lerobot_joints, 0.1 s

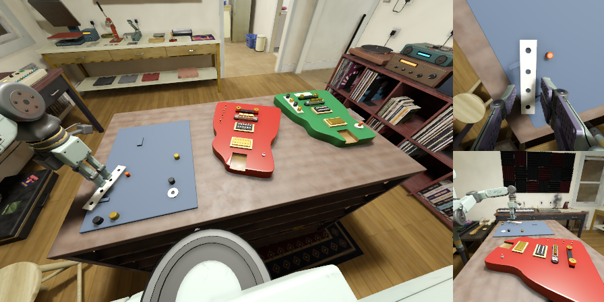R joints -98 106 77 107 71 98 14, 567 305 76, 0 0 -100, -43 -90 0, 40. Torso joints 617. Base. Head -14 48. Camera 233 -19 465, 65 -16 -74, -24 -97 0
{"j1.pos": -98.0, "j2.pos": 105.7, "j3.pos": 76.6, "j4.pos": 106.6, "j5.pos": 70.8, "j6.pos": 97.7, "j7.pos": 13.7, "grip.pos": 33, "t1.pos": 617.0, "forward.pos": 0.0, "left.pos": 0.0, "turn_left.pos": 0.0, "pan.pos": -13.9, "tilt.pos": 48.0}

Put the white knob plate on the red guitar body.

{"j1.pos": -97.4, "j2.pos": 105.8, "j3.pos": 76.8, "j4.pos": 106.3, "j5.pos": 70.8, "j6.pos": 97.6, "j7.pos": 13.4, "grip.pos": 31, "t1.pos": 617.0, "forward.pos": 0.0, "left.pos": 0.0, "turn_left.pos": 0.0, "pan.pos": -13.8, "tilt.pos": 48.0}
